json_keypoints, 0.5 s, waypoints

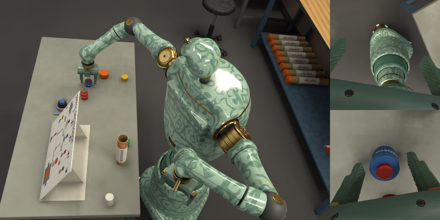R 321 -628 30, 1 1 -100, -89 47 -1, 64. L 344 286 328, 0 0 -100, 36 -93 0, 110. Base. Camera 785 649 1409, -42 -50 -76, -85 50 15
{"right": {"points": [319.6, -629.3, 150.4, 358.1, -647.6, 30.7, 284.1, -608.6, 30.2]}, "left": {"points": [343.5, 286.2, 447.8, 367.2, 225.9, 327.7, 320.0, 347.0, 327.9]}, "base": [0.0, 0.0, 0.000]}

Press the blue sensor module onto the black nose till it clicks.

{"right": {"points": [318.7, -628.2, 138.0, 342.4, -639.1, 18.3, 299.4, -616.4, 17.6]}, "left": {"points": [343.6, 286.5, 447.7, 367.3, 226.2, 327.6, 320.1, 347.3, 327.8]}, "base": [-0.1, 0.1, 0.000]}
